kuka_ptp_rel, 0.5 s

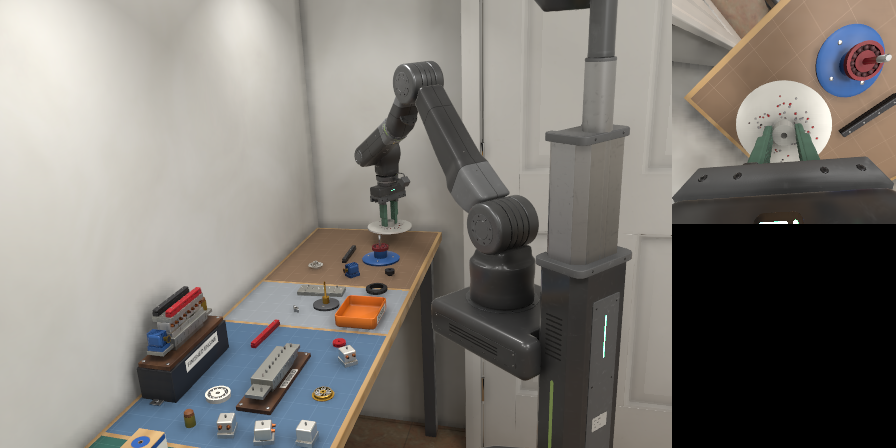R joints 5 53 68 0 59 -11, 650 -112 74, -1 0 -100, -11 99 0, 31. Torso joints 429. Camera -888 990 688, 82 -48 -31, -53 -85 -7

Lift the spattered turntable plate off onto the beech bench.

PTP_REL {A1 0.10, A2 4.23, A3 0.41, A4 0.00, A5 -4.65, A6 -0.09}
GRIP(20.7)
